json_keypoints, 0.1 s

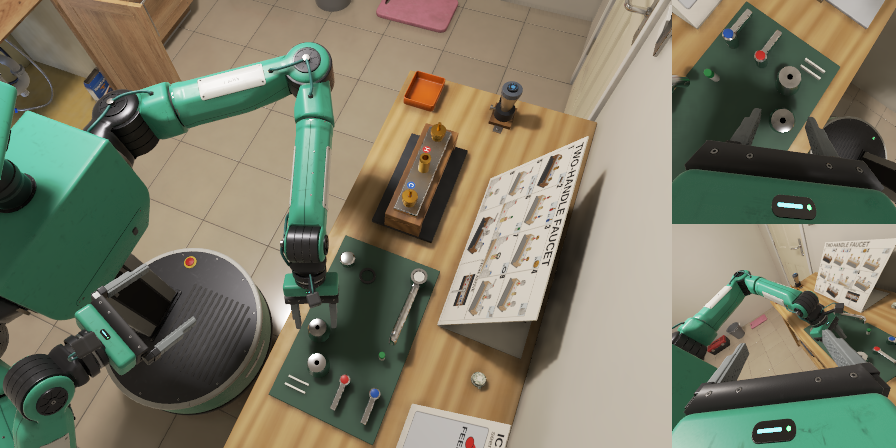R 389 -54 1180, 27 90 -35, 91 -36 -23, 110. L 572 65 883, 21 -46 -86, -91 -41 -1, 66. Base. Camera 798 -145 1937, -24 38 -90, 91 40 -7
{"right": {"points": [356.6, -162.0, 1222.2, 330.1, -31.0, 1195.0, 447.8, -77.7, 1165.5]}, "left": {"points": [546.9, 120.1, 986.1, 533.0, 47.3, 882.3, 611.8, 82.4, 883.0]}, "base": [0.0, 0.0, 0.000]}

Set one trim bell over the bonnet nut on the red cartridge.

{"right": {"points": [356.7, -162.1, 1222.2, 330.1, -31.0, 1194.9, 447.8, -77.7, 1165.6]}, "left": {"points": [547.2, 120.1, 984.2, 533.1, 47.3, 880.4, 612.0, 82.3, 881.1]}, "base": [-0.1, -0.2, 0.000]}
